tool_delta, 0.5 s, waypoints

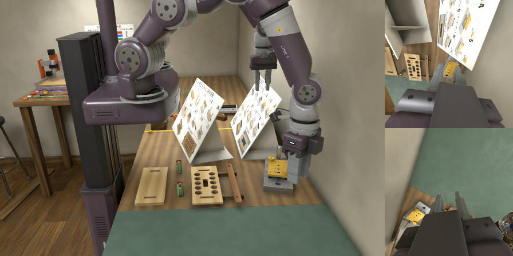R 251 411 654, 0 100 1, -74 1 -67, 32. L 261 315 1144, 1 100 0, 100 -1 -3, 29. Base. Camera 1488, -1 39 92, 100 3 0

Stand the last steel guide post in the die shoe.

R499500500500500500500 L621376501501500507505 B500500500
